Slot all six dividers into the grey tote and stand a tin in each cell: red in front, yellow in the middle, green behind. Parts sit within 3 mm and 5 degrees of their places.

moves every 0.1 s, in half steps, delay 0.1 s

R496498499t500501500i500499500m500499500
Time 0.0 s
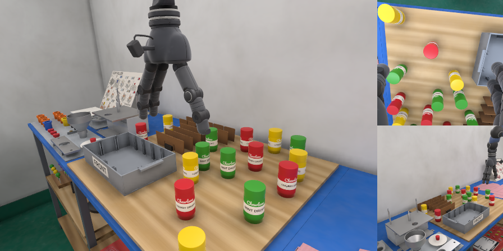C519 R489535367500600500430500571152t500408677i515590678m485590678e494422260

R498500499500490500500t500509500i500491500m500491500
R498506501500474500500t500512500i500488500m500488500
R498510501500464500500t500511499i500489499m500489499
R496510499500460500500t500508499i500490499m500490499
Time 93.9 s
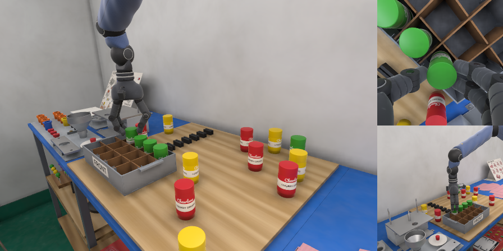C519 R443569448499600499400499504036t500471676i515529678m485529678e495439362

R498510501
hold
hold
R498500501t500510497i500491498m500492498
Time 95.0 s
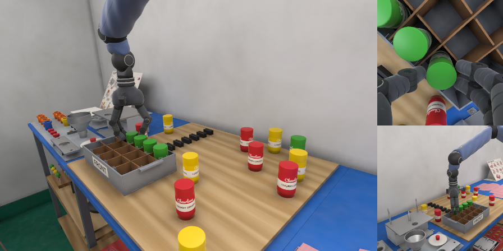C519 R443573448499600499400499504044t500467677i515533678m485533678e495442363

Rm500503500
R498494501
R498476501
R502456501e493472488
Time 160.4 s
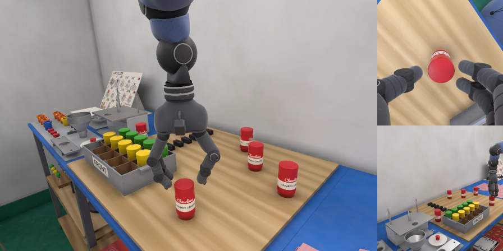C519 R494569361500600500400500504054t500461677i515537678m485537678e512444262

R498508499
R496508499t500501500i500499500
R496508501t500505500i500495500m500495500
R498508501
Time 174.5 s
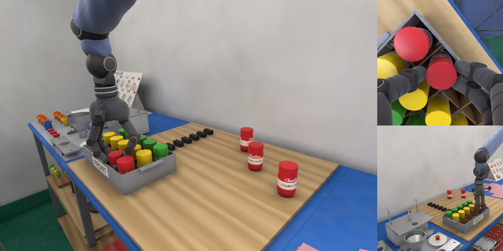C519 R441573405500600500400500504041t500467676i515532678m485530678e509441334

Rt500494500i500505500
hold
R498494501m500502500
R498476501
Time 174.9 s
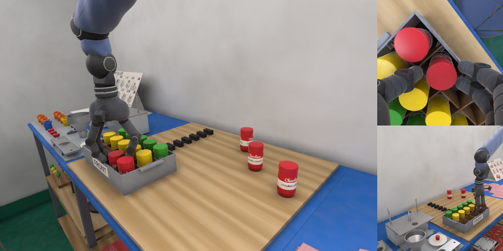C519 R441573404500600500400500504053t500461676i515537678m485537678e509441334

R500454500
R516436501
R536430505e495456446
R567448506e505472435
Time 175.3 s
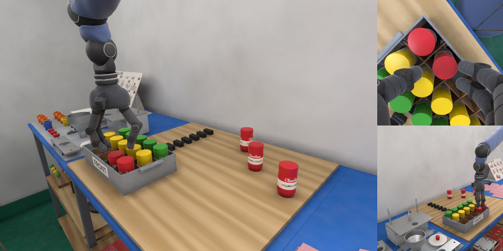C519 R443565405500600500400500504053t500461676i515537678m485537678e508436329

R592472507e513494437
R604488508e515508444
R603494510e511508455
R600498507e512510460
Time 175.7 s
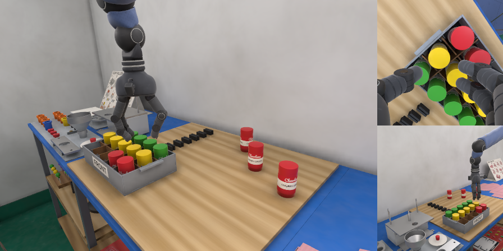C519 R465557406499600500400499504053t500461676i515537678m485537678e509432316

R602498508e510512466
R600502507e510514474
R602504508e508514479
R604506508e507512483
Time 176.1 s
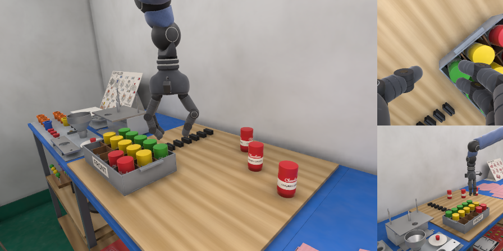C519 R488558408499600500400499504053t500461676i515537678m485537678e511434309

R600508509e507516490
R602508508e507516496
R602508508e508516502
R600508509e507518506
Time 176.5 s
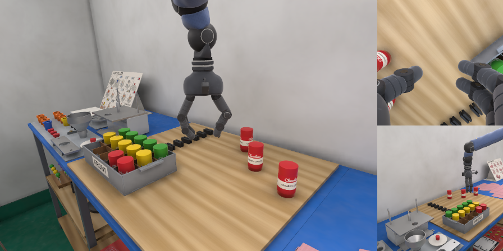C519 R511560409499600500400499504053t500461676i515537678m485537678e512437306

R600510507e505518512
R600512507e506520516
R596512508e506520523
R583514508e505522525
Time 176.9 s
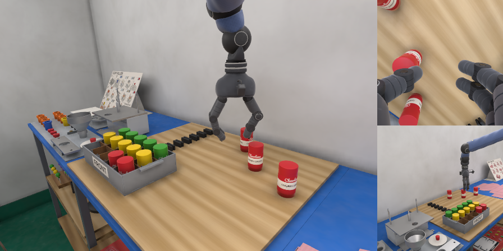C519 R534563411499600500400499504053t500461676i515537678m485537678e513440308

R569514508e505522525
R548512506e504518520
R528508504
R510504501
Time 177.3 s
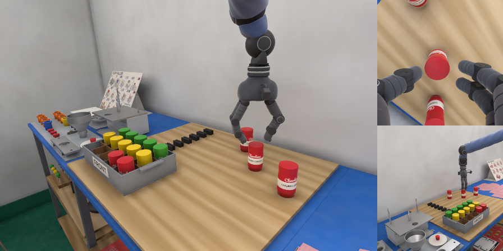C519 R548566412499600500400499504053t500461676i515537678m485537678e514443313

hold
hold
hold
R498498501
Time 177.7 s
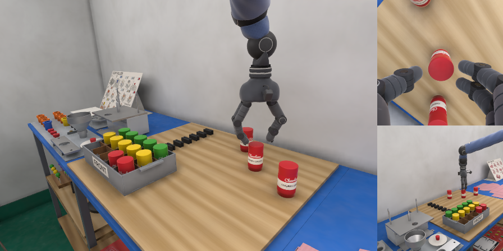C519 R549567412500600500400500504053t500461676i515537678m485537678e514444313

R498502501
R498506501
R498508501
R498508501
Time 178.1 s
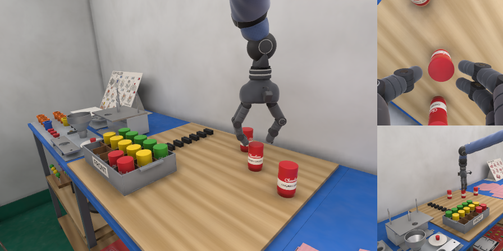C519 R549568412500600500400500504053t500461676i515537678m485537678e515445314

R496508501
R496506501
R498506499
R498508499i500499500m500499500
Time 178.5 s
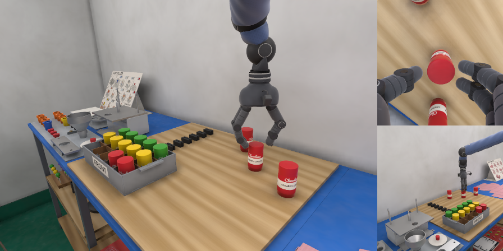C519 R549570412500600500400500504053t500461676i515537678m485537678e515446314

R496508501t500504500i500495500m500495500
R496508501
R498506501t500504500i500495500m500495500
R498506499t500504500i500495500m500495500
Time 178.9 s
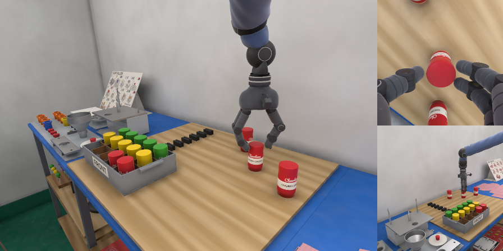C519 R548573412500600500400500504046t500464676i515533678m485533678e515447314

R498504501t500504500i500495500m500495500
Rt500504500i500495500m500495500
Rt500504500i500500501m500495500
Rt500503499i500498499m500498499
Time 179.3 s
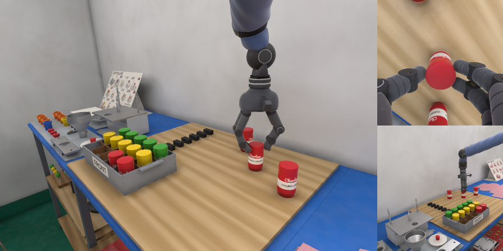C519 R549574412500600500400500504039t500467677i515529678m485529678e516448314

Rt500508498i500494498m500495498
R490486499t500509498i500492498m500493498
R475468501
R449452502t500510497i500491498m500492498
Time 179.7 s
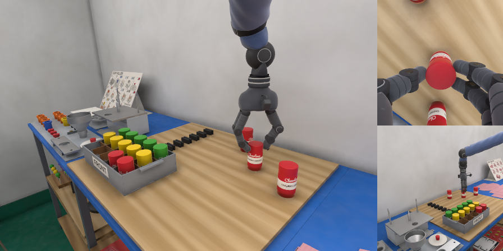C519 R547572412500600500400500504037t500469676i515529678m485528678e516448314

R422444504e489466486
R405444505t500511497m500492498e489466488
R396452504t500512496i500490497m500490497e490472491
R394458504t500513496i500489497e491476495
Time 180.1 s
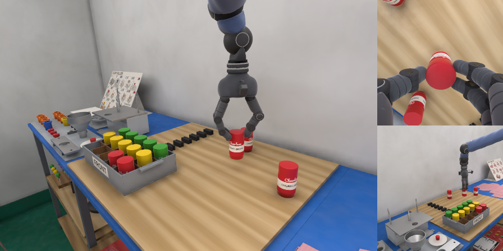C519 R530561413501600500400501504036t500469676i515529678m485528678e513440310

R394462504e492480500
R392462505e491480503
R390466505e489478507
R388468504
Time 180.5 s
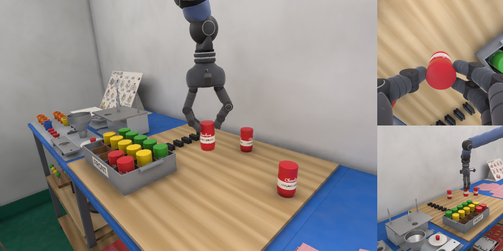C519 R508554413501600500400501504036t500469676i515528678m485528678e511434309

R388468504
R390472505
R389474507e488482526
R389476507e484480531
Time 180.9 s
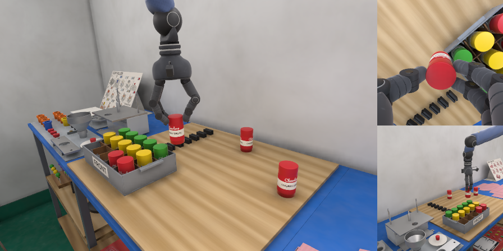C519 R484548414501600500400501504036t500469676i515528678m485528678e508430312

R388476506e484482533
R388478506
R388482504
R388488504
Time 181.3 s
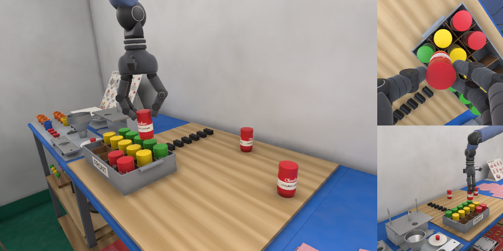C519 R463544415501600500400501505036t500469676i515528678m485528678e504424320

R388494506e480490554
R396502506e479492556
R409510504
R435518501
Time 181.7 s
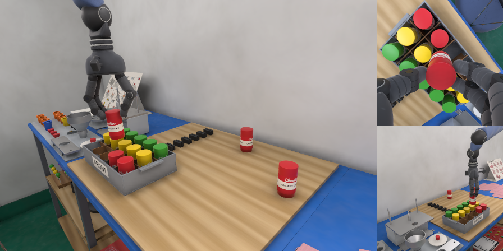C519 R438543416501600500400501504036t500469676i515528678m485528678e499421332

R462524501
R483518501
R491506502
hold
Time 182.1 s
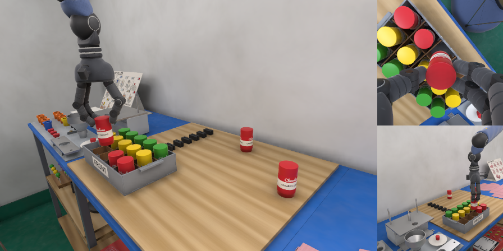C519 R431548416500600500400500505036t500469676i515528678m485528678e498424339

hold
R498500501
R498514499
R498532499498500499500
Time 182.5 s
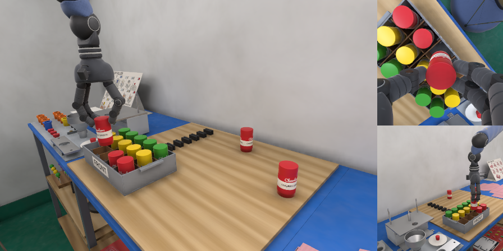C519 R430548416500600500400500504036t500469676i515528678m485528678e498424340

R498552501e510536522
R498566501e512544524
R498566499e515546521
R498558499e513544519
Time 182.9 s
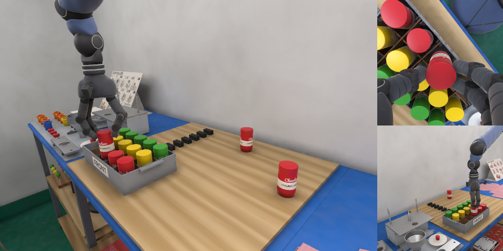C519 R430561416500600499400500504036t500469676i515528678m485528678e500431345

R496548499e512538514
R496536499e510530509
R498526501e507522506
R498516501
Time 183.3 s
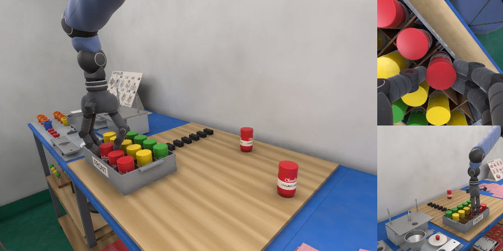C519 R431571416500600499400500504036t500469676i515528678m485528678e502439349

R498506501
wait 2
R498500499t500509497i500491497m500493498
R498502499t500503499i500497499m500498499
Rt500499500i500501500m500501500
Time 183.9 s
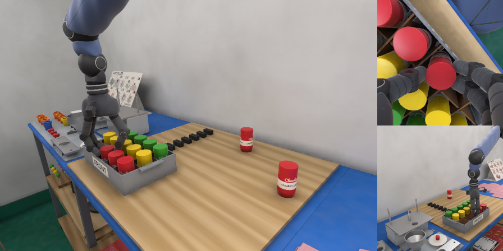C519 R431573416500600499400500504036t500469676i515528678m485528678e502441350

Rt500498500i500502500m500502500
Rt500497500i500504500m500503500
Rt500496500i500504500m500504500
Rt500494500i500507500m500508500
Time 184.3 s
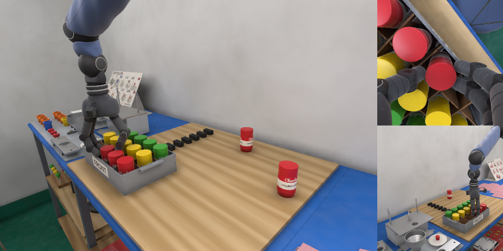C519 R431573416500600499400500504042t500466676i515531678m485530678e502441350

Rt500496500
hold
R498494501
R498474501
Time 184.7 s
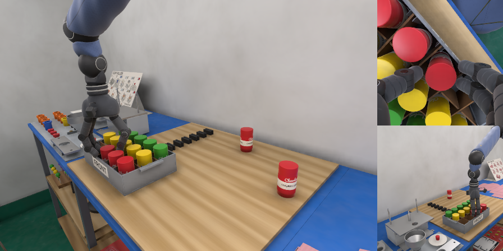C519 R431573416500600499400500504053t500462676i515537678m485537678e502441350

R499452502
R513428506
R533420510e498450449
R564436517e504462445
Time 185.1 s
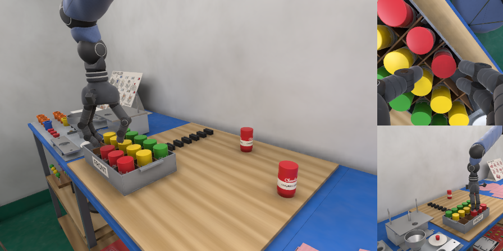C519 R433562417500600499400500504053t500462676i515538678m485538678e502435345

R589460524e514484448
R602480529e518500455
R604490529e515504465
R604496529e512508472
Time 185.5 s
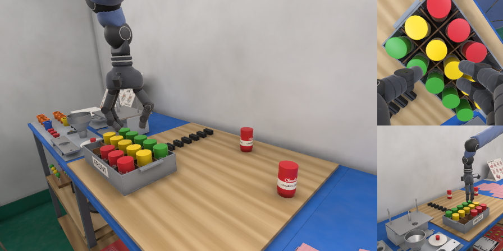C519 R453554422499600499400499504053t500462676i515538678m485538678e503430334

R602498529e512510481
R602500529e511512484
R603504527e509512490
R605508527e507514498
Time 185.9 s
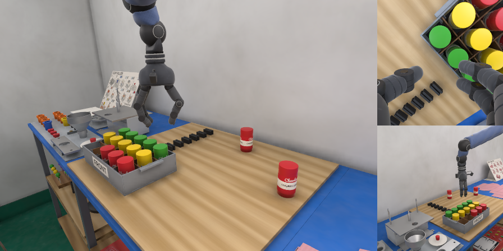C519 R473554427499600499400499504054t500462676i515538678m485538678e505432330

R604508529e507516504
R602510529e505518510
R602510529e504518514
R602510529e502520520
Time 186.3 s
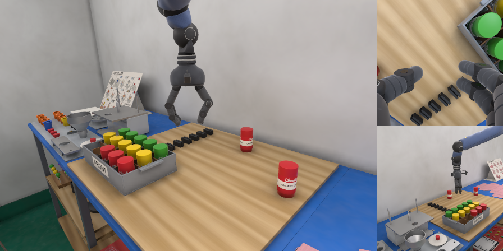C519 R500557434499600499400499504054t500462676i515538678m485538678e507435330

R602512529503500497500e503524526
R600516528e502524530
R602516529e499526539
R600516530
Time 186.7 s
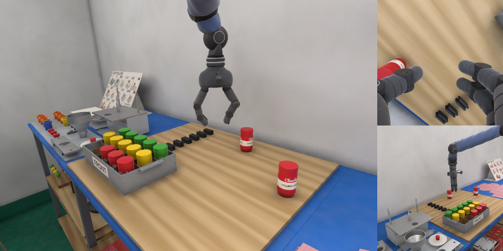C519 R523560440499600499400499504054t500462676i515538678m485538678e507439335

R598518527
R586518526
R571516521
R549514517
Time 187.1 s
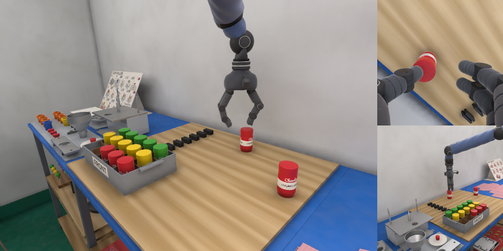C519 R544564445499600500400499504054t500462676i515538678m485538678e506445345

R530510511
R511506505
hold
hold
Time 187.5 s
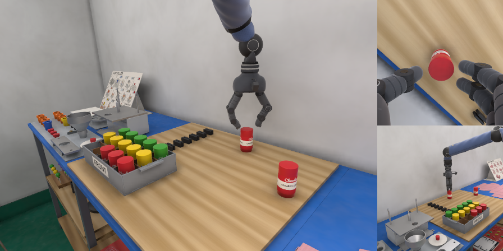C519 R550567447499600500400499504054t500462676i515538678m485538678e505449349

hold
hold
hold
R498502501
R496506501
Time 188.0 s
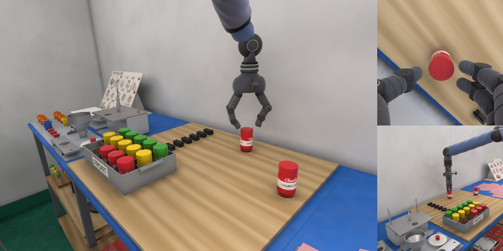C519 R550567447500600500400500504054t500462676i515538678m485538678e505449349

R496508501
R498508501
R498508501
R498508499
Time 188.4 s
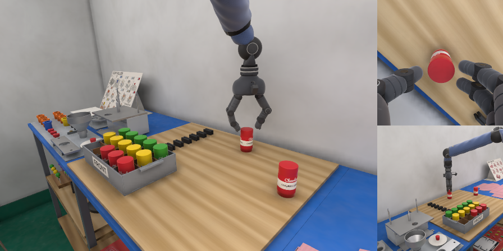C519 R550569447500600500400500504054t500462676i515538678m485538678e506450350

R498506499
R496506499i500499500
R496508501t500504500i500495500m500496500
R496510501
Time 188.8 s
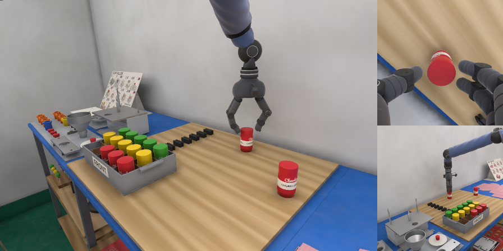C519 R550571447500600500400500504053t500462676i515537678m485538678e506451350

R498508501t500504500i500495500m500496500
R498506499t500504500i500495500m500496500e497508511
R496504499t500504500i500495500m500496500
Rt500504500i500495500m500496500
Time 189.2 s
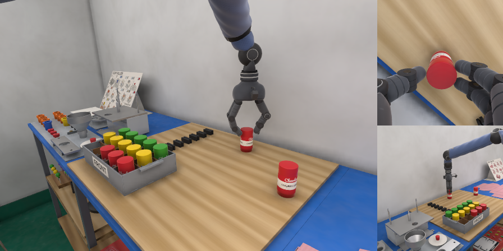C519 R550574447500600500400500504043t500467676i515531678m485533678e506452350

R498496499t500499500i500500501m500496500
Ri500501500m500496500
Rt500499500m500500501
R498498501t500506499i500495498m500498499
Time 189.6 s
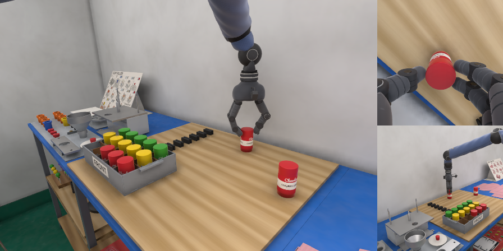C519 R550574447500600500400500504041t500467676i515530678m485529678e506452350

R498500501t500511497i500491497m500494498
Rt500515496i500488497m500490497
hold
Rt500512497
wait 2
R486490498
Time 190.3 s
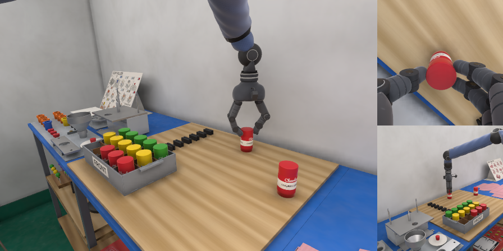C519 R550574447500600500400500504036t500470676i515529678m485529677e506453350

R470476495
R444464492
R418456488
R402456485
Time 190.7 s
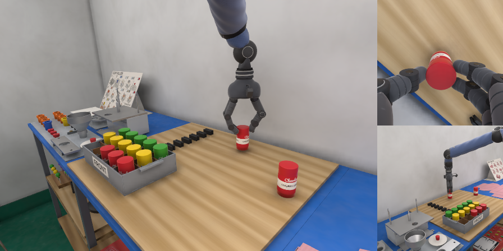C519 R544570446500600500400500504036t500470676i515529678m485528677e507449346

R396458485e499468475
R393462487e496468478
R393464487e497474482
R394466485e496480484
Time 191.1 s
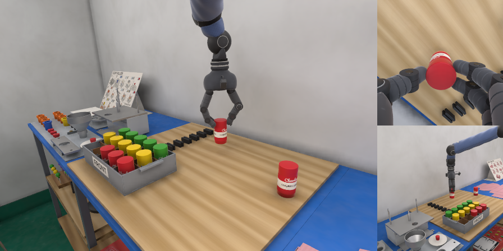C519 R522562443501600501400501504036t500470676i515529678m485528677e507440338

R394468485e495480488
R392468484e494482492
R392468484e495484496
R391472486e493486502
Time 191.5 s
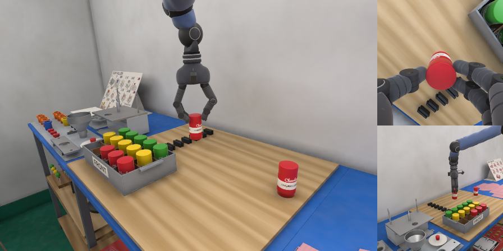C519 R499555439501600501400501504036t500470676i515529678m485528677e505434334

R391472486e490484505
R391474486e489486509
R389474486e488486511
R391476486e487486515
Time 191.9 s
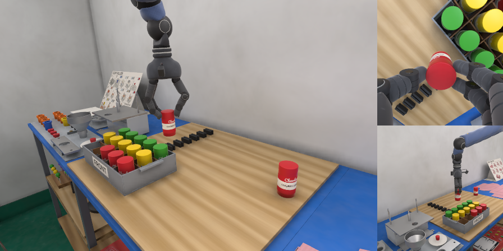C519 R476550436501600501400501504036t500470676i515529678m485528677e503430335

R391476486e485486521
R389478486e484488526
R388482485e483490528
R388488485e481494534
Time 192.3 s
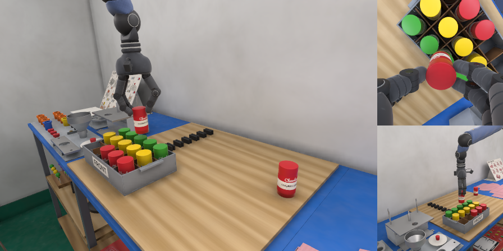C519 R453545432501600501400501504036t500470676i515529678m485528677e499425339

R388490485e480494540
R397498488e482498540
R409506490e484506541
R436516491e490514533
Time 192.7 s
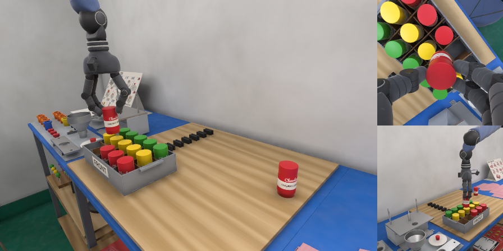C519 R430543429501600501400501504036t500470676i515529678m485528677e494423348

R462522495
R480518498
hold
hold
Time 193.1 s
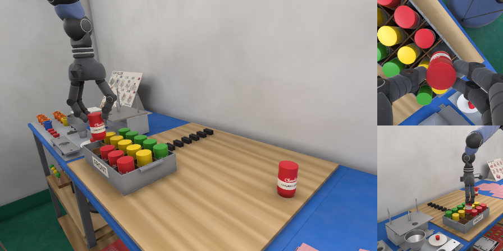C519 R421548427500600500400500504036t500470676i515529678m485528677e492425354

R498500501
R498516501
R498534499498500499500
R498552499
